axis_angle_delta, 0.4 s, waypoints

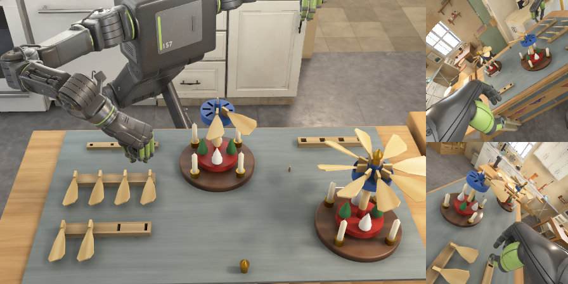R 516 -360 180, 3 0 -100, 59 80 2, 5, tips 15 32 125, 15 61 126, 6 44 74, -10 40 65, -22 39 59. L 360 268 310, 0 0 -100, -87 49 0, 32, tips 15 -23 124, 24 -71 125, 6 -70 126, -10 -40 66, -21 -39 60. Base. Camera 1348 -704 1008, -63 42 -66, 55 83 0

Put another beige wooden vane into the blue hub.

right position: 0.7 -13.8 -8.5; rotation: -0.19 0.13 0.97 4.0; gripper: 0.4; thumb: 0.0 0.0 0.0; index: 0.0 0.0 0.0; middle: 0.0 0.0 0.0; ring: 0.0 0.0 0.0; little: 0.0 0.0 0.0
left position: 0.0 0.0 0.0; gripper: 3.3; thumb: 0.0 0.0 0.0; index: 0.0 -0.1 0.0; middle: 0.0 -0.1 0.0; ring: 0.0 0.0 0.0; little: -0.1 0.0 0.0
base: 0.0 0.0 0.0
